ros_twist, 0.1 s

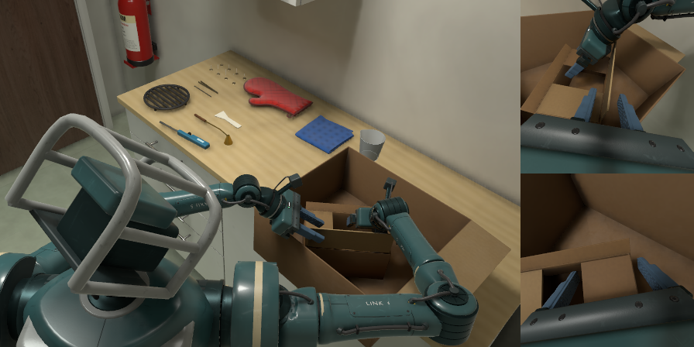R 486 -511 99, 57 -1 -82, -1 -100 0, 102. L 388 -355 175, -4 -83 -55, -100 6 -2, 38. Camera -385 -214 1038, 75 0 -66, 2 -100 2

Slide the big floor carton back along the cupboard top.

right_twist: {linear: {x: -0.002, y: 0.002, z: 0.009}, angular: {x: 0.00, y: 0.00, z: 0.00}}
right_gripper: {position: 0.102}
left_twist: {linear: {x: 0.000, y: 0.021, z: 0.025}, angular: {x: 0.00, y: 0.00, z: 0.00}}
left_gripper: {position: 0.038}
